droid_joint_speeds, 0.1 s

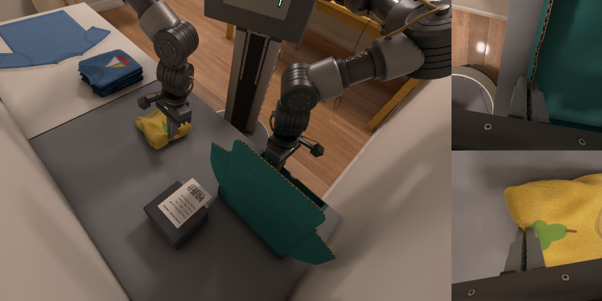R joints 100 6 -123 98 -61 -3 25, 530 -103 50, 15 -7 -99, -42 -91 0, 3. L joints 100 24 -125 104 -66 -5 53, 513 250 42, 8 16 -98, 91 -43 0, 3. Torso joints 698. Base. Camera 916 169 625, -56 -13 -82, -36 93 10

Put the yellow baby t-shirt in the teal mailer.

[0.21, 0.08, 0.11, 0.19, -0.12, 0.13, 0.08, 0.99, 0.00, 0.00, 0.00, 0.00, 0.00, 0.00, 0.00, 0.96, 0.000, 0.000, 0.000, 0.00]
